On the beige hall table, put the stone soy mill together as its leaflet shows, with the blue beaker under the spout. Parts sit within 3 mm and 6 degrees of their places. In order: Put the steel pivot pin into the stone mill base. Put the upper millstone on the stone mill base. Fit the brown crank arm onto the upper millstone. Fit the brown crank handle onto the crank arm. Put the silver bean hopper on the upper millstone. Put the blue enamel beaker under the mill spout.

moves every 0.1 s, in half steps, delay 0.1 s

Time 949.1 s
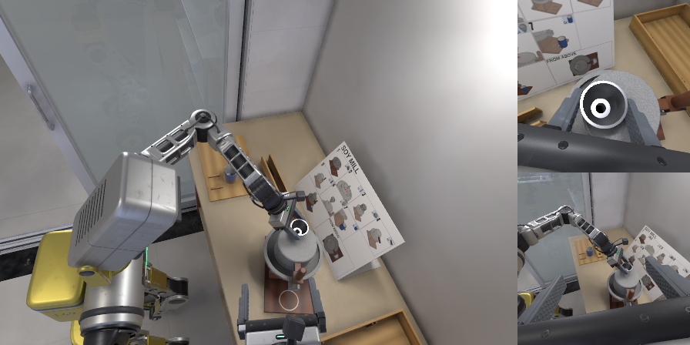C555 R523651292503542591597479507110e503693215 L559739362566572480470500405057e475697428

hold
L500504500501500502519
hold
hold
hold
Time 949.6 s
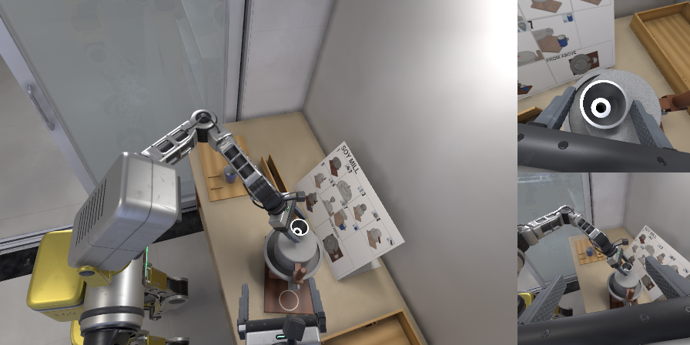C555 R524652292503542591597479507110e503693215 L559740362566573480470500405076e475697427

L494486502
L483464506
L468454518499492498504e474474518
L457464535500480500500
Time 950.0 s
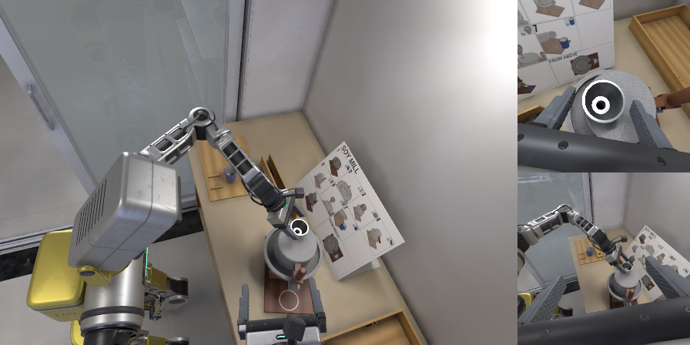C555 R524652292503542591597479507110e503693215 L556735363566572480471500404077e473695428

L451478552500470500500
L446492562500466500500
L443502567500464500500
L444508569500462500500
